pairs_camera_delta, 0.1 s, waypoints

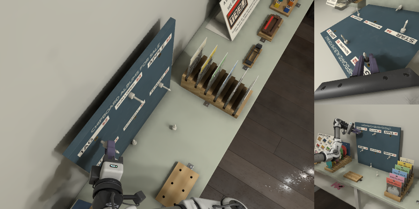R -129 119 785, -10 -63 77, -31 75 58, 16. Base. Camera 1162, 0 -37 -93

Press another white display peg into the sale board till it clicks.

position x=-15 y=-7 z=+4 rotation rx=+0.0 ry=+0.1 rz=-0.1 grip=-16 | base forward=+0 left=+0 turn_left=+0.0
